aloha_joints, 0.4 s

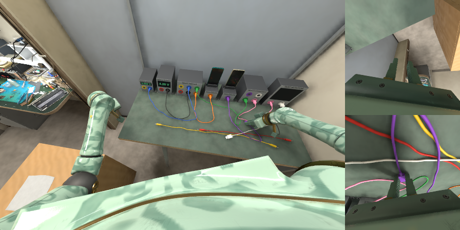R joints 2 67 -30 72 104 -40 -30, 371 -555 15, 39 13 -91, -33 94 -1, 16. L joints 23 6 -14 95 26 -109 77, 530 254 125, 44 24 -87, -51 86 -1, 26. Torso joints 429. Base. Head -11 57. Camera 106 -12 654, 54 -10 -83, -19 -98 0
[0.393, 0.112, -0.237, 1.653, 0.446, -1.895, 1.342, 0.23, 0.040, 1.174, -0.519, 1.250, 1.807, -0.698, -0.523, 0.14, 0.429, 0.000, 0.000, 0.000, -0.190, 0.988]

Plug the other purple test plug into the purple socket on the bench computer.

[0.392, 0.112, -0.236, 1.656, 0.446, -1.898, 1.342, 0.23, -0.017, 1.213, -0.503, 1.285, 1.831, -0.664, -0.535, 0.00, 0.429, 0.000, 0.000, 0.000, -0.189, 0.988]
